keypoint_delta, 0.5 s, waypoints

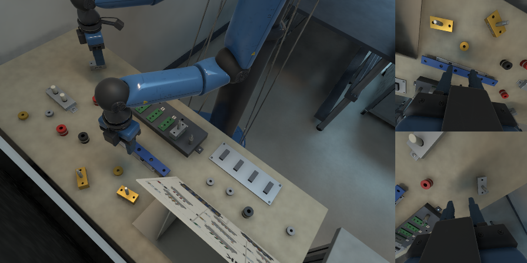R -268 676 714, 0 100 0, -40 0 92, 36. L -128 675 367, 0 100 0, -88 0 47, 41. Base. Camera 1588, 11 84 53, 99 -13 0

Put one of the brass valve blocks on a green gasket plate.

R500500500 L395489442495500458506500544
